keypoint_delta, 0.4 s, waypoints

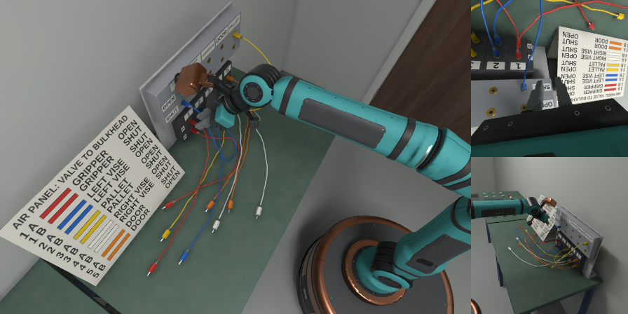R -86 664 490, -69 72 7, -9 1 -100, 23. Camera 897, 2 87 49, 100 -2 0

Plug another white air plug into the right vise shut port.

R522552465493501410538500418
